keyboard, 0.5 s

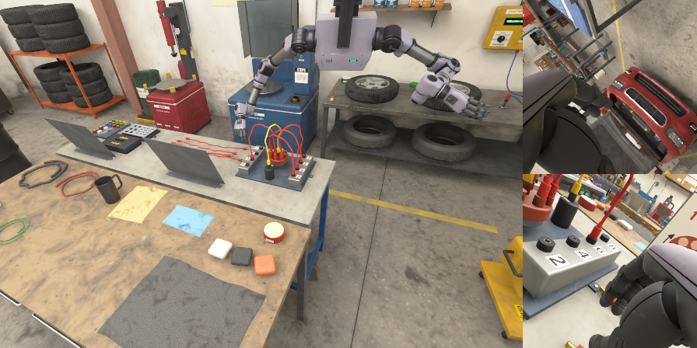R -185 938 1595, 8 95 -30, -8 -29 -95, 30, tips 15 24 124, 22 69 125, 5 69 125, -11 40 66, -27 38 59. L 891 574 1115, 98 18 -1, 6 -30 95, 96, tips 15 12 123, 26 -105 124, 5 -106 125, -16 -106 122, -40 -102 103. Base. Camera 1019, -5 61 79, 100 8 0

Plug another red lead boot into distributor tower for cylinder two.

R> a22 f8 w10 i7 e11 l5
